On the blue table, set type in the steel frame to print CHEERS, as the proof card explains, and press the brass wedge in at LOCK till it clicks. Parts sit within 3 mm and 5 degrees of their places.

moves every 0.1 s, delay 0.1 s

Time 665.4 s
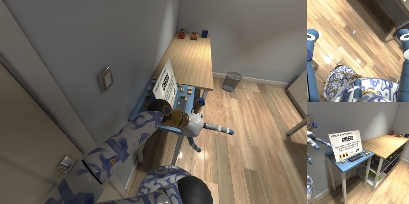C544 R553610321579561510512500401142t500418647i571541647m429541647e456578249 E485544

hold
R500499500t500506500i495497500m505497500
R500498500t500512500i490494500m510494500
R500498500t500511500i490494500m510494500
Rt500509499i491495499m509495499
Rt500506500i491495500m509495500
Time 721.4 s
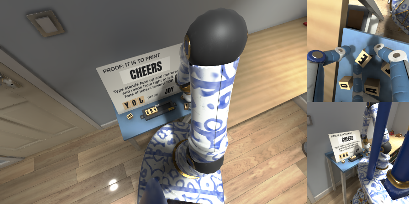C562 R560666336547588502412547497031t500477646i522511646m479511646e525537299 E507563

R500499500
R500496500
R500493500m504499499
R501490499
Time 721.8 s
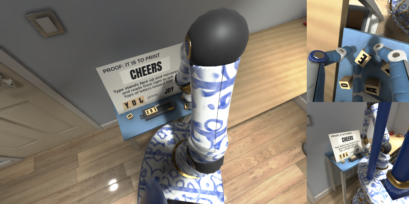C562 R560664336547588502412547497030t500479645i522510646m479511646e526536297 E507563

R499484499501502501500
R497477500503504502500
R494478500507509505500
R490484500512515509500
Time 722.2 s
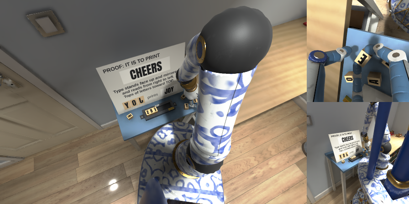C562 R558656336544590504410544506030t500479645i522510646m479511646e531532288 E507563

R486490500514520512500
R483494500515524514500
R482498500514526515500
R481500500512528516500
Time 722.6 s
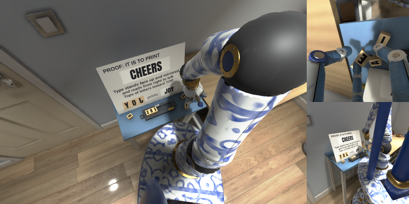C562 R552653336531595511411524539030t500479645i522510646m479511646e535529279 E507563

R481500500510528516500
R481501499508529517500
R480501499506529517500
R480500499504529516500
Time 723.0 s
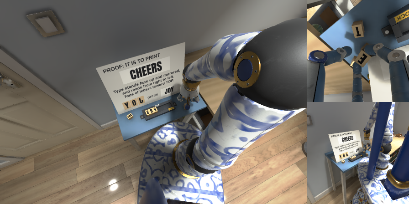C562 R543653336513598515434497575030t500479645i522510646m479511646e537528276 E507563

R480500498502529516500
R480500498501530516500
R480500497498530516500
R480499496496530516500
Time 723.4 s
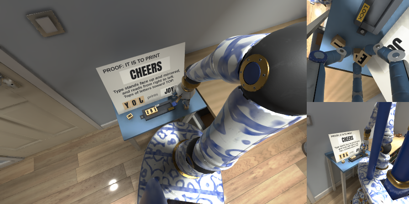C562 R533653335495599515482485597030t500479645i522510646m479511646e538528275 E507563

R480498495495530515500
R480497494493529515500
R480496494491529515500
R480496494490529514500
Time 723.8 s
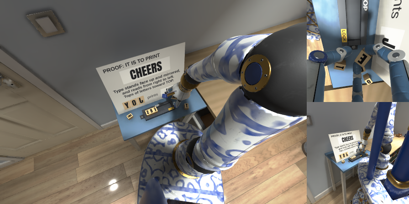C562 R525652333482598511523493597030t500479645i521510646m479511646e538528275 E507563

R480496493488529513500
R481496492486528513500
R482497492485527513500
R483498491483527512500
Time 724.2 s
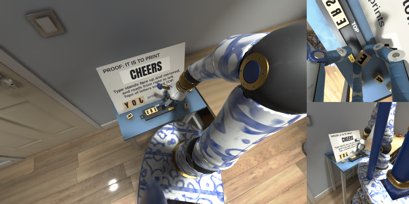C562 R516651330467594504561518577030t500479645i521510646m479511646e538528276 E507563

R484501491483524510500
R486506493485520508500
R490513495488514506500
R494518497493508504500
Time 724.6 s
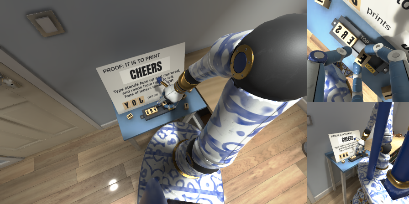C562 R509653326454589495579543543030t500479645i521510646m479511646e536530283 E507563

R498516498497504502500
hold
R500501499500500500500
hold
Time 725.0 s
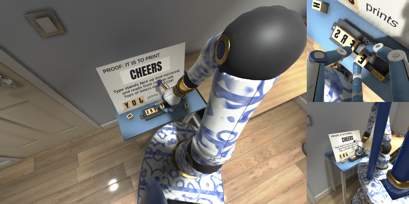C562 R508657325452588494580546539030t500479645i521510646m479511646e535531288 E507563

hold
hold
R496502499
R492504498500501500500
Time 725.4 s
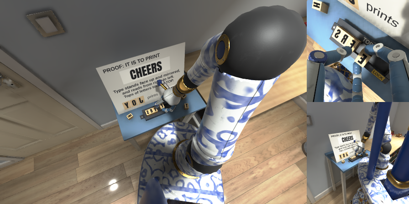C562 R507658325453588494580546539030t500479645i521510646m479511646e534532289 E507563

R492505498e493502503
R495505498
R498505499
R500504499
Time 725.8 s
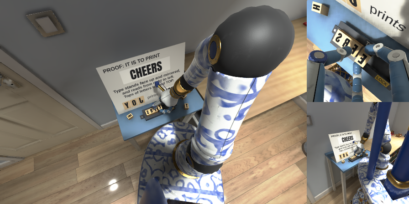C562 R505660324453588494580546538030t500479645i521510646m479511646e532532290 E507563

R500503498
R500501497499500500500
R500501498497500499500
R499501500496500498500
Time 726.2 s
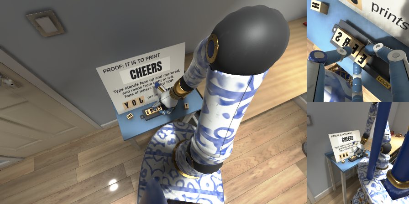C562 R505661323453588492580546538030t500479645i522510646m479511646e532533292 E507563

R498502502494500497500
R497503503493501497500
R497503502495501498500
R498502501497500499500
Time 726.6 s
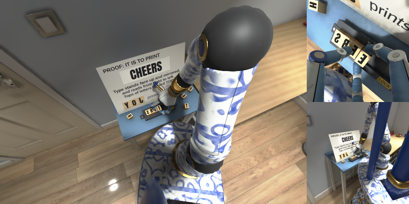C562 R504662324457589485582546533030t500479645i522510646m479511646e529534294 E507563

R499502500
R500502501
hold
R500500500
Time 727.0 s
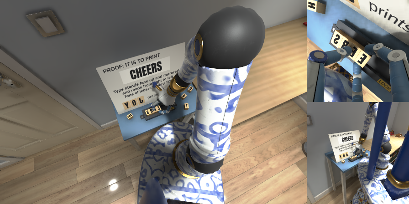C562 R503663324457589484583546533030t500479645i521510646m479510646e528535296 E507563

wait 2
Rt500499500i497500499m503500499
R500499500t500494501i501503500m499503500
Rt500489501i506506501m494506501
Rt500489501i508506501m492506501
Ri507505500m493505500
